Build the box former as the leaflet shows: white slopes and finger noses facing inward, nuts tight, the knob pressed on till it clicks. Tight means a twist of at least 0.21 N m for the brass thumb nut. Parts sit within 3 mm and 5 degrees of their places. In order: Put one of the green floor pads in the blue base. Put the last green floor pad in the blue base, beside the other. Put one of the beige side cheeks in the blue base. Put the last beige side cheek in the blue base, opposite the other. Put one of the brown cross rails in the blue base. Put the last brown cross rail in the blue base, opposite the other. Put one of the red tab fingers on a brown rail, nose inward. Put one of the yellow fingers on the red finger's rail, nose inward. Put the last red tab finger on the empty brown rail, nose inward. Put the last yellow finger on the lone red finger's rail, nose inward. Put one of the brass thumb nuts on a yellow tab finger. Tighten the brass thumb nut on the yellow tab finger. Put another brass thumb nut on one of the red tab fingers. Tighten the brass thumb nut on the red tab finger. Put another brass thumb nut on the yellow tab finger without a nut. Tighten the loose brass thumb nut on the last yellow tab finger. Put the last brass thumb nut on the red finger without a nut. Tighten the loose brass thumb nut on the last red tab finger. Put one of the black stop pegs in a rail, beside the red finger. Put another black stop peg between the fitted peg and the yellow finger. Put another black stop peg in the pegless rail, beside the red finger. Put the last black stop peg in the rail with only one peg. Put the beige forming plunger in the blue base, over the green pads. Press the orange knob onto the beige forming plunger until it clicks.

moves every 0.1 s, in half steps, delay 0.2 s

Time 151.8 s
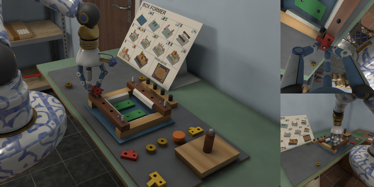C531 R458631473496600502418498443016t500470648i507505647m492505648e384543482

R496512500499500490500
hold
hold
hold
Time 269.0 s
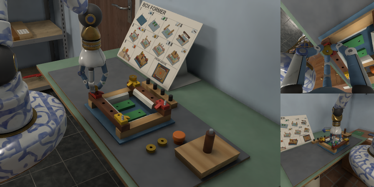C531 R461631473499600501582501443022t500481646i518509647m484509646e406512457

R502500496498610500500
R502500496498610502500
R502500496498610500500
R503500494498608500500
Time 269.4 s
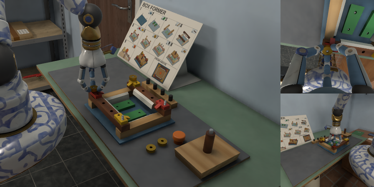C531 R461631474499600501514501401022t500481646i517509647m483509646e398518465

R501500494498610500500
R501500494498610500500e475546534
R501500494498610502500
R501500494498608502500t501516492m519493490
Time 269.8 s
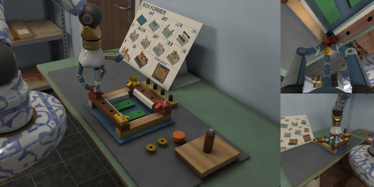C531 R461631474499600501437500423022t500481646i517509647m483509646e392527473

R501500494498600500500
R501500494498582500500e486536521
R498500498500548502500t501514493i477494488m518487490
R498498498500518502500t501514493i477497488m516483489
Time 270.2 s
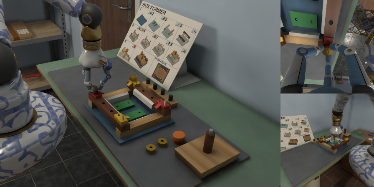C531 R462632473499600501400499494021t500482645i517504646m485515646e388537480

R498498498t501514493i476499488m514482490
Rt501514493i476500488m514481489
Rt501511495i483496491m513489493
Rt500504499i494500498m504495498
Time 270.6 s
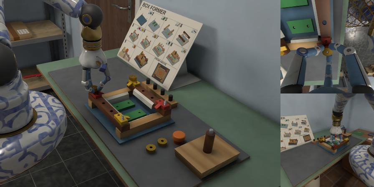C531 R462632473499600501400499502021t500482645i517503646m486515646e388538480

Rt500499500i501500500m500501500
Rt500499500i501501500m499501500
Rt500498500i501501500m499501500
Ri501502500m498501500
Rt500495500i506505500m495502500
Rt500493500i506508500m494499500
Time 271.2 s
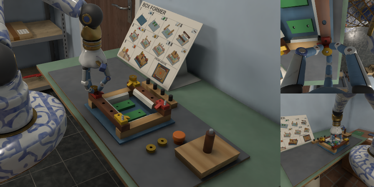C531 R461631473498600501400498502026t500479646i519504646m484517646e387538480

Ri504507500m495497500
Rt500497500i501506500m496497500
Rm498498500
hold
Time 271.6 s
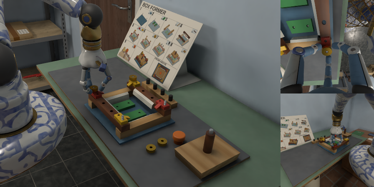C531 R461631473498600501400498502038t500473646i524511646m478516646e387538480

R500496500m499499500
R502480498500496500500
R505462494500490500500
R513458485500470500500
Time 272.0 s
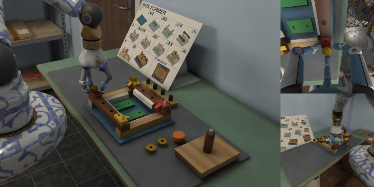C531 R461631473498600501400498502039t500472646i524513646m477514646e387538480

R522464476500446500500
R529480466500430500500
R531494463500420500500
R531502463500418500500
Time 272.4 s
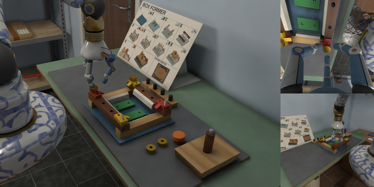C531 R466622468499600501406499466039t500472646i524513646m476514646e392529475

R533502463500418498500e551462472
R533500461500416498500e551464468
R532500461500416500500e551464462
R531502463500418500500e552466458
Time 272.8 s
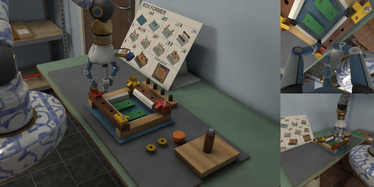C531 R473623460499600500444500417039t500472646i524513646m476514646e404520468

R533502463502418498500e552468458
R533500463502416498500
R533500463500416500500
R533500463500416500500
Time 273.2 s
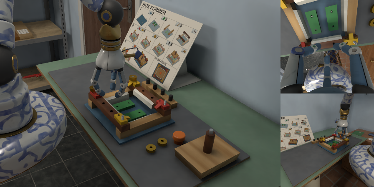C531 R480623451499600501503501400039t500472646i524513646m476514646e415513459

R533500463500418498500
R533500463500418498500
R533500463500418498500
R533502463500418500500
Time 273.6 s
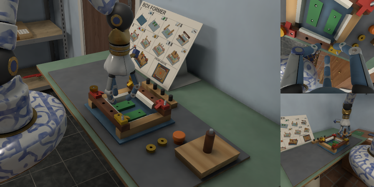C531 R488623443499600500561501421039t500472646i524513646m476514646e425509449

R533502461500416500500e536500475
R533500461500416500500e534500477
R533502463500418500500e534500475
R533510463500420498500e538504477
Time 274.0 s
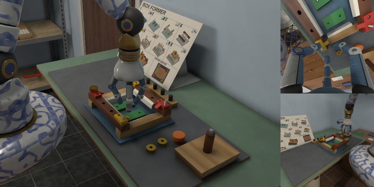C531 R494624436499600500594501465039t500472646i524513646m476514646e432508444

R533518463500418498500
R531528465500420500500
R531536465500422500500
R531538465500422500500
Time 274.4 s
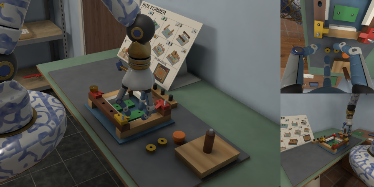C531 R502628427499600500595500532039t500472646i524513646m476514646e443510438

R529538464500424500500
R529540466500428498500
R527540470500436498500
R518538479500454498500
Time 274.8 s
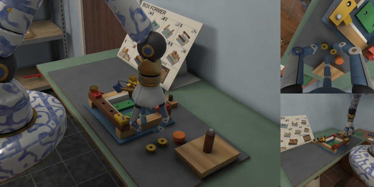C531 R508635420499600500568500574039t500472646i524513646m476514646e452513434

R509530489500476498500
R503518494500490500500e512510503
R500506498
hold
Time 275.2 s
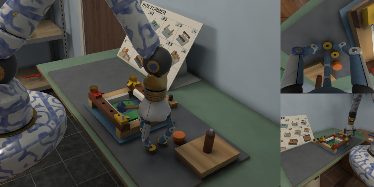C531 R512643416500600500543500590039t500472646i524513646m476514646e461518430

hold
hold
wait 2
R498510502
R496522504
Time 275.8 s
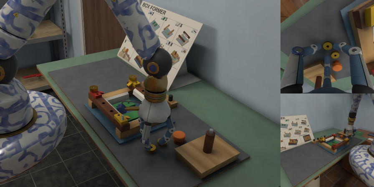C531 R512643416500600500543500590039t500472646i524513646m476514646e461518430

R496528504
R498524500
R500514500
R500504500
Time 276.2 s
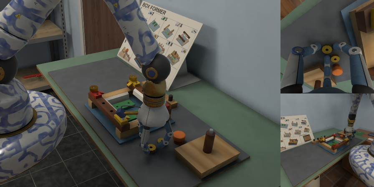C531 R511648416500600500543500590039t500472646i524513646m476514646e463520431

hold
hold
Rt500504500i496498500m504498500
hold
Rt500504500m504498500
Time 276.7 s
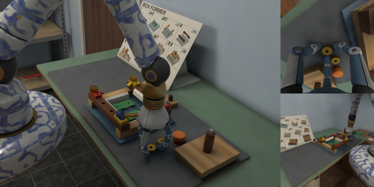C531 R511649416500600500543500590039t500473646i524513646m476514646e464521430

Rt500504500i496498500m504498500
Rt500504500m504498500
Rt500504500i497498500m504497500
Rt500502501i496498501m499500500
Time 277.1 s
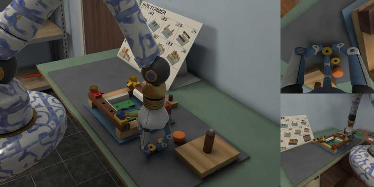C531 R511649416500600500543500590028t500478646i519511646m480511647e464521430

Rt500502499i497498499m504498498
Rt500508496i490494495m512493494
Rt500511495i486492492m517490492
R500490500500498500500t500511495m515491493
R498470502500496500500i488493493
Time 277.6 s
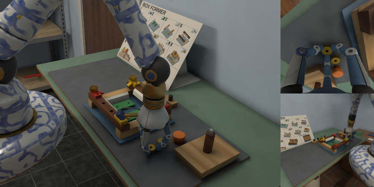C531 R511649416500600500543500590023t500480646i517510646m483510646e464521430

R492450505500482500500m513492493
R483440511500460500500
R477442516500442500500t500512495i487492493m514491493
R470454522500428500500t500513494i485491492m516490491
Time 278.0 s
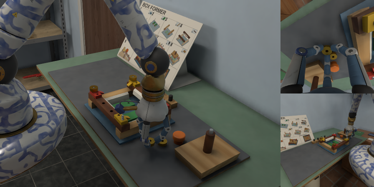C531 R509640418500600500529500596023t500480646i516510646m483510646e457515429

R468462523500420502500t500515493i484490491m518489490
R466464523498418502500i483489490m519488489
R466466523500418502500
R468466523500418502500
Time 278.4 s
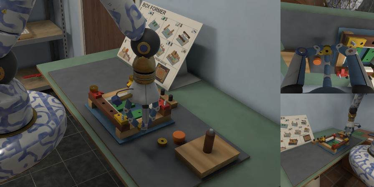C531 R502631422500600500472500596023t500480646i516509646m483510646e446508425

R468468521500418502500
R466472523500418502500
R466482523500418500500
R468492523500420502500
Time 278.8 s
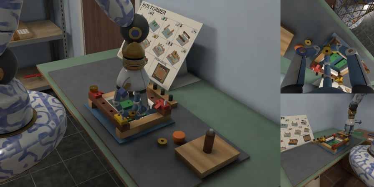C531 R496624427500600500426500567022t500480646i516509646m483510646e439505421

R474504518500436502500
R483518511502460502500
R492518505502480500500
R498510502
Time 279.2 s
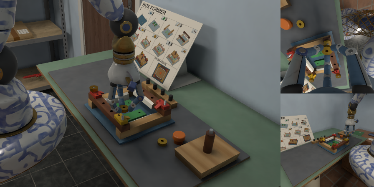C531 R489624431500600499402500521022t500480646i516509646m483510646e433503420

hold
Rt500511495i489493494m512491494
hold
hold
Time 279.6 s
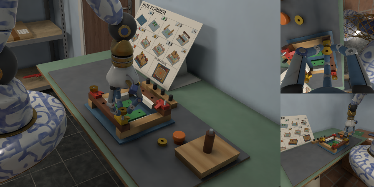C531 R489626431500600500401500515022t500480646i516509646m483510646e435503420

Rm512491493
hold
hold
R500502500502500498500
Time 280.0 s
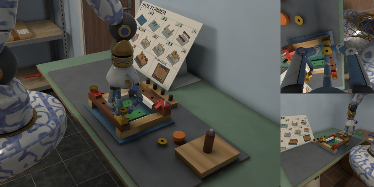C531 R489626431500600500401500516023t500480646i516509646m483510646e435503420

R498504498504500496500
R498506498
R500506500
R500508500502500500500
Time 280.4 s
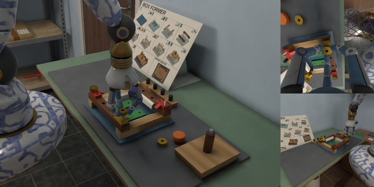C531 R489627431501600502401501516023t500480646i516509646m483510646e435503419

R500510500
R500510500500500500500
R500510500i490492494
R500506500e505502510
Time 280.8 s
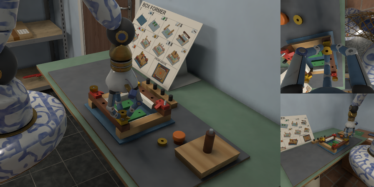C531 R489629431501600503401501516023t500480646i516509646m483510646e437504420

hold
hold
R500500500
R500500500500506500500
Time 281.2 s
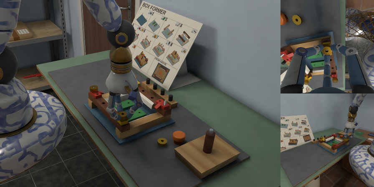C531 R489630431501600503401501516023t500480646i517509646m483509646e437504421

R500500500500536500500
R500500500502570502500
R500500500502596502500t500513494i488492494m512490493
R500500500502608502500t500514493i486491492m514489491
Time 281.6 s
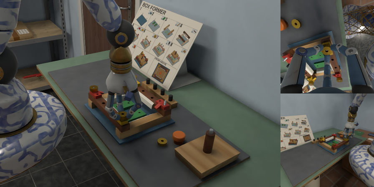C531 R489630431501600502406500534023t500480646i517509646m483510646e437504421

R500500502502614502500t500516492i484490491m516487490
R500500502502616504500i483489490m517487489
R500500500502616504500
R500500500502616502500
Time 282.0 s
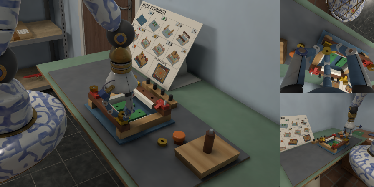C531 R489630431501600503460498591023t500480646i517509645m483510646e436504424

R500500500502616502500
R500500500502616502500e496504524
R500500500502616502500
R500500500502616502500
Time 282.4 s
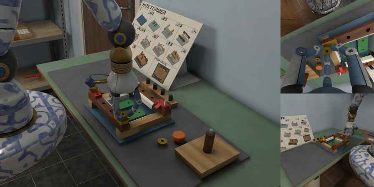C531 R489630431501600502553497585022t500480646i516509646m483510646e436505429

R500500498504616502500
R500500498502616502500
R500500498502614502500e495508532
R498500500502616502500m516486490
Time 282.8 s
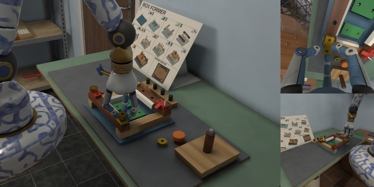C531 R489630431501600503597498524022t500480646i517509646m484510646e435505432

R498500498502616502500
R498500498502616502500
R498500498502614502500
R498500498502616502500
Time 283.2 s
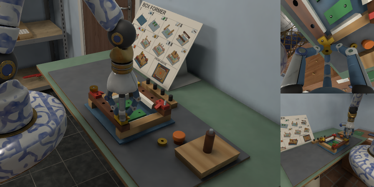C531 R490630431501600502574501433022t500480646i517509646m484510646e434508440

R498500498502614502500e494520548
R496500498500614502500
R496500500500616502500m515486491
R498500498502616502500
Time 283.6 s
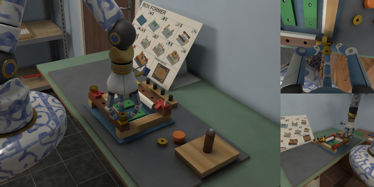C531 R489630431501600502497502400022t500480646i517508646m484509646e433512450

R498500498502616502500
R498500500502614504500
R496500500502616504500
R498500500500614502500
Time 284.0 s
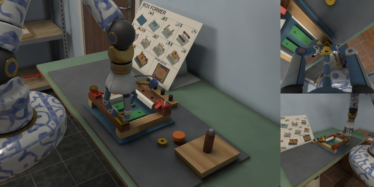C531 R489630431501600503422503438022t500479646i516508645m483508646e432518461

R498500500500616502500
R498500500500614502500i485490491
R498500500502604504500
R498500498502588502500
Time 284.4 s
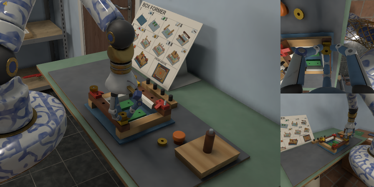C531 R489630431502600503400501509022t500479646i516508645m483508646e431525469

R500498498500550502500
R498498498500518502500
hold
hold
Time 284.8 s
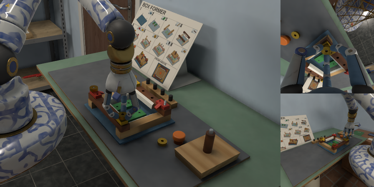C531 R489630432501600503418500557023t500479646i515509645m482508647e431531475

R498500498498498500500t500509496i493494496m509493495
R498500498498490500500t500501500i499500500m501500500
R498500498500462500500t500499500i501500500m499500500e501490492
R500500498500432500500t500498500i502501500m499501500
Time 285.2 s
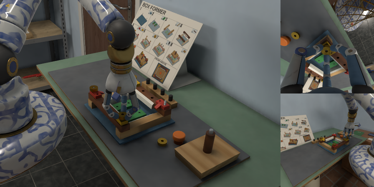C531 R489630431502600502417500555024t500478646i516509646m481508647e431531475

R500500498498410498500t500498500i503500500m499501500
R500500498498396498500t500498500i503501500m499502500
R500500500500392498500
R502498500500390498500t500499499e502462456
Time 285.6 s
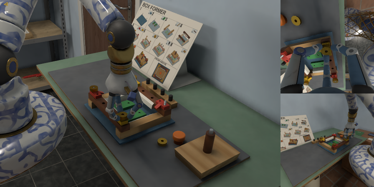C531 R489630431501600502400501506029t500476647i518510646m479509647e431527471

R502498500498388498500t500500499i502501500m498501499
R500500500498390498500t500501500i502501500m499502499
R500500500500392498500t500500501i502501501
R500498500500392498500i502501501
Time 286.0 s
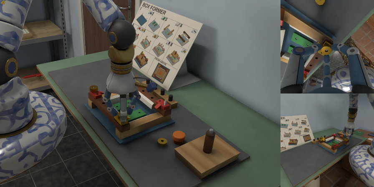C531 R489630431501600502436502424032t500475646i520511646m478511646e432517459

R502498500500390496500e504474454
R500500500498390496500
R500500500498392498500i500501500
R500498500498392498500
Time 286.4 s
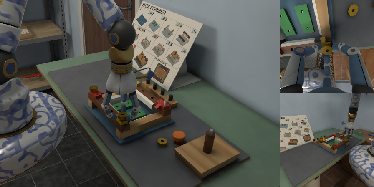C531 R489630431501600503502503400034t500475647i522512647m478512646e433512451

R502498500500392498500
R500500500500392498500
R500500500498390498500
R500500502498392498500
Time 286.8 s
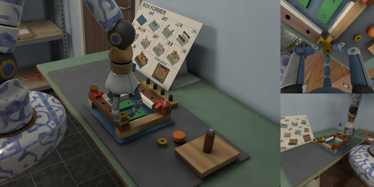C531 R489630431501600503575501433034t500475647i522513647m478512646e434508441

R500498502500392498500
R502498500500390498500e504494478
R500500500498392498500
R500500500498392498500
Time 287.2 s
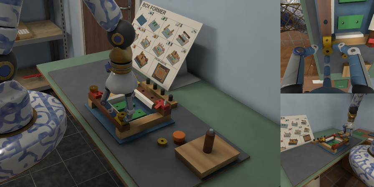C531 R489630431501600503600499510034t500475647i522513647m478512646e435506434

R500500498498392498500
R500500500498392498500
R500500502498390498500
R500498500498392498500
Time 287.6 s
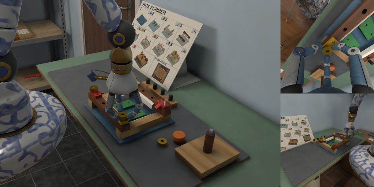C531 R489630431501600502552497585034t500475647i522513647m478512646e436505428

R500498498498390498500
R500500500498392498500
R500500500498392498500
R500500500498390498500
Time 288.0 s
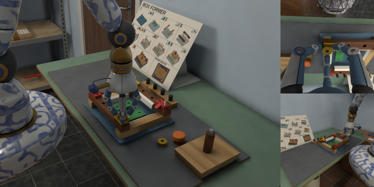C531 R489630431501600502473498596034t500475647i522513647m478512646e437504424

R500500500498392498500
R500498500500394498500e501500492
R500498500500404498500
R500500500498418498500
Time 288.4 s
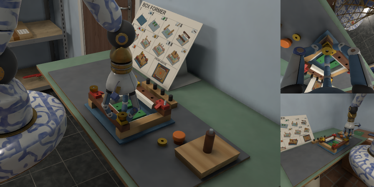C531 R489630431501600502417500555034t500475647i522513647m478512646e437504422

R500500500498450498500
hold
R500500500
hold
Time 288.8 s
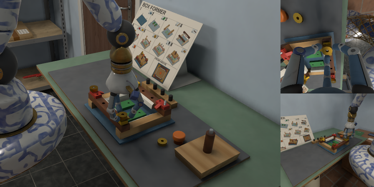C531 R489630431501600502400501509034t500475647i522513647m478512646e437504421

Rt500503500i498498500m502499501
R500500500t500506500i496497500m504498501
R500502500500502500500i496497500m504498500
Rt500506500i495497500m505497500
R500500500500508500500t500500499i495497500m505497500
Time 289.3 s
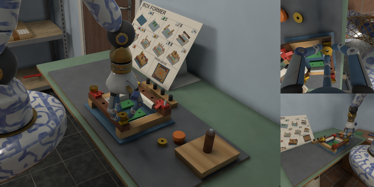C531 R489630431501600502400501509029t500478647i519511647m480511647e437504421

R500500500502536502500t500502499i498499499m502499499
R500502500502568502500t500509496i491495495m509495495
R500502500502590502500t500516493i483492490m516490490
R498500500502604502500t500518492i478490488m520487488
